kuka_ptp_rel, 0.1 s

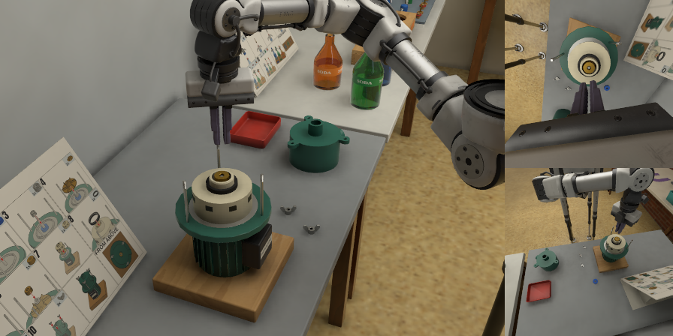R joints 39 111 -73 100 -66 102 -54, 687 127 316, 1 0 -100, 86 51 1, 6. Torso joints 592. Base. Camera 296 899 845, 33 -75 -57, -92 -39 -1

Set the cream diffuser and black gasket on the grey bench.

PTP_REL {A1 -0.10, A2 -0.98, A3 -1.03, A4 1.34, A5 -1.02, A6 -1.36, A7 0.82}
GRIP(40.0)
